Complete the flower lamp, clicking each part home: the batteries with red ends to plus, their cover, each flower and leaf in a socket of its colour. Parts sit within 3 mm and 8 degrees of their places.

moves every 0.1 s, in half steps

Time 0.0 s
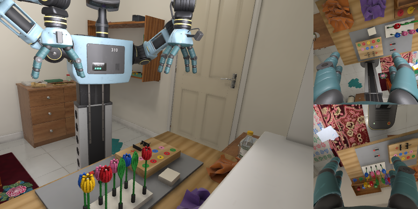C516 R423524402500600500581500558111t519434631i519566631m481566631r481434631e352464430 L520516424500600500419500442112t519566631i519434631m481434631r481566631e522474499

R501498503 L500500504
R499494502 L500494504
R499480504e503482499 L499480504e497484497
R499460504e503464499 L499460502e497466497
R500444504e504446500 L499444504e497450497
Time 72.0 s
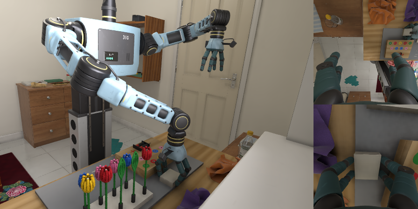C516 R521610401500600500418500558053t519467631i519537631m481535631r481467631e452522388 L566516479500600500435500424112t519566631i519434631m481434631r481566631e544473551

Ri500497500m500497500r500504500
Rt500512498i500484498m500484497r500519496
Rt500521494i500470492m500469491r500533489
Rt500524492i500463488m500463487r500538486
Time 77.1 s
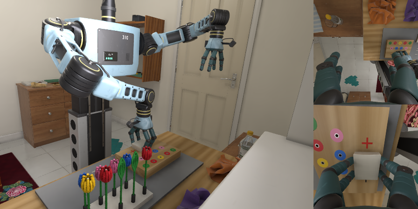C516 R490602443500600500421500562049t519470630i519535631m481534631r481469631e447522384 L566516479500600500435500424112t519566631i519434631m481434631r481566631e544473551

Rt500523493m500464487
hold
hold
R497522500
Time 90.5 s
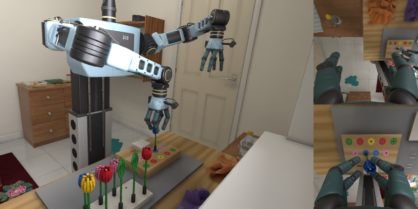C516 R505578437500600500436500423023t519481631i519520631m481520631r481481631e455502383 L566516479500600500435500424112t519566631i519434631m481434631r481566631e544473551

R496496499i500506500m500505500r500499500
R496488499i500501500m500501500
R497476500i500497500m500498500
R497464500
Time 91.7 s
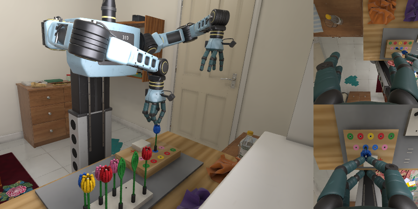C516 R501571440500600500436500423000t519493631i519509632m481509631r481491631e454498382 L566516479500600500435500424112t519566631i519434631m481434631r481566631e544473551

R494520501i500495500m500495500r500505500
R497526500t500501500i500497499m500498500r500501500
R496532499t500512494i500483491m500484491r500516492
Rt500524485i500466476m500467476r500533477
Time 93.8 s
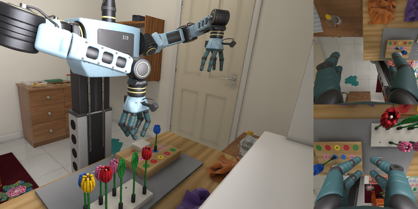C516 R484570399501600501436501423019t519482631i519517631m481518631r481483631e418494365 L566516479500600500435500424112t519566631i519434631m481434631r481566631e544473551

R443510369
R447508380
R454506399
R467510428
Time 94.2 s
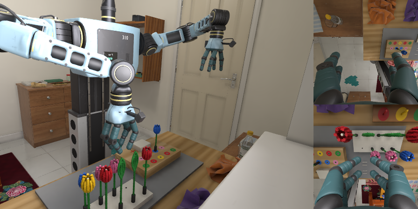C516 R476572379501600501436501423019t519482631i519517631m481518631r481482631e403495365 L566516479500600500435500424112t519566631i519434631m481434631r481566631e544473551

R479514456497502500500
R489512480
hold
hold
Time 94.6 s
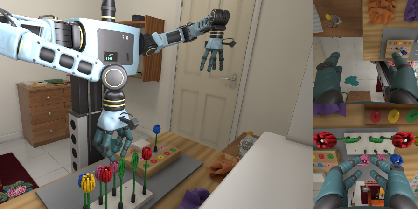C516 R473574373500600500435500424019t519482631i519517631m481518631r481482631e400496365 L566516479500600500435500424112t519566631i519434631m481434631r481566631e544473551

R499500502
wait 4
R500500503
hold
hold
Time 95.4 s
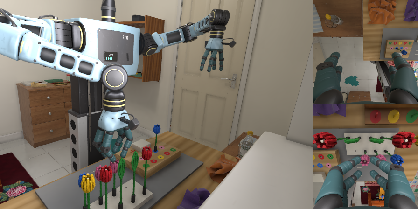C516 R474574373500600500435500424019t519482631i519517631m481518631r481482631e401496365 L566516479500600500435500424112t519566631i519434631m481434631r481566631e544473551

hold
R499498502
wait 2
R499508502
R499518504
R499534504
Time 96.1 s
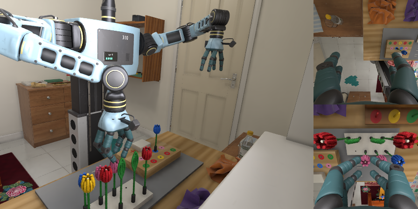C516 R474575374500600500435500424019t519482631i519517631m481518631r481482631e401496365 L566516479500600500435500424112t519566631i519434631m481434631r481566631e544473551

R499542502t500506500i500496500m500495500r500505500
R497540500
R497530500i500496500m500495500r500505500
R498518503t500503499i500497499m500496499r500503499
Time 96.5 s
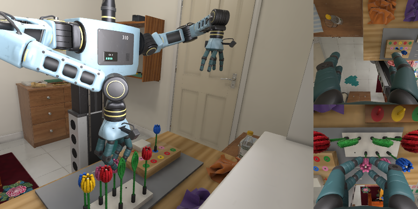C516 R474581374500600500435500424010t519488631i519514631m481514631r481487631e403498365 L566516479500600500435500424112t519566631i519434631m481434631r481566631e544473551

R499508502t500501500i500498500m500498500r500501500
hold
Rt500502499i500498499m500497499r500503499
Rt500508497i500490496m500488495r500512495
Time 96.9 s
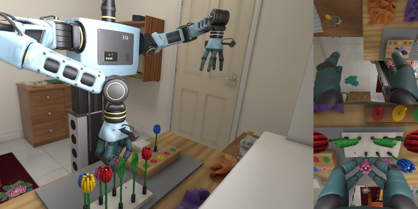C516 R474582374500600500435500424007t519489631i519513630m481512631r481488631e403499365 L566516479500600500435500424112t519566631i519434631m481434631r481566631e544473551

Rt500513494i500482492m500481491r500520491
Rt500514493i500480490m500479489r500521489
Ri500482491m500481490r500518491
Rt499509496
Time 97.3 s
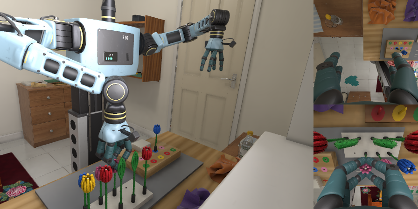C516 R474582374500600500435500424000t519495628i519506628m481506628r481494628e403499365 L566516479500600500435500424112t519566631i519434631m481434631r481566631e544473551

Rm500484492
hold
Rt500499503i500501503m500501503r500499503
hold
Rt500501502m500499502r500501502
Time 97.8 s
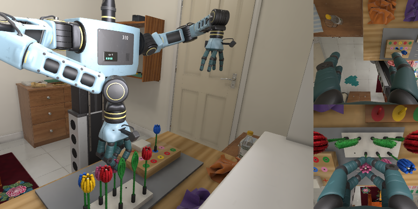C516 R474582374500600500435500424000t519494631i519508630m481507631r481493631e403499365 L566516479500600500435500424112t519566631i519434631m481434631r481566631e544473551

Ri500497501m500497501r500503501
Rt499504498i500493497m500493497r500507497
Rt499510495i500484492m500484492r500516492
Rt500516492i500477487m500476486r500524486
R497494500e506490499
R497480500r500522487e503486500
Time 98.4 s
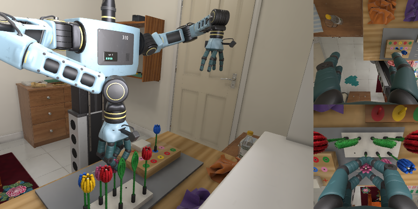C516 R474582374500600500435500424000t519496630i519507631m481506631r481495631e403498365 L566516479500600500435500424112t519566631i519434631m481434631r481566631e544473551

R499460502
R500440503
R508436516
R520450531
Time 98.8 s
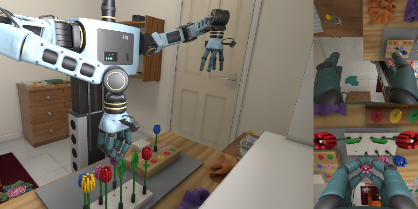C516 R474574374501600500435500424000t519496631i519507631m481505631r481495631e402495365 L566516479500600500435500424112t519566631i519434631m481434631r481566631e544473551

R540468555
R561486577
R577494593
R585498601
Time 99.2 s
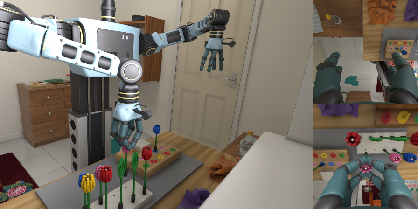C516 R483570385500600500435500424000t519496631i519507631m481505631r481495631e412494364 L566516479500600500435500424112t519566631i519434631m481434631r481566631e544473551

R587498605502498501500e624502521
R589498606
R586498607
R586498607
